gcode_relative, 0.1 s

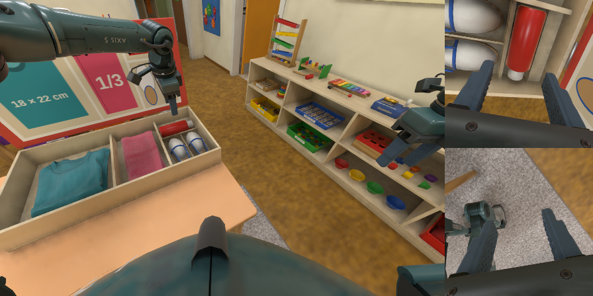R 321 -400 180, 1 1 -100, -3 -100 -1, 51. L 616 147 159, 19 9 -98, 88 43 21, 56. Base. Head -3 45. Camera 111 -4 449, 70 -4 -71, -5 -100 0

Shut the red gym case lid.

T2 G91 G1 X-1.4 Y1.2 Z2.3 A0.5 B-0.3 C0.0 S52.9
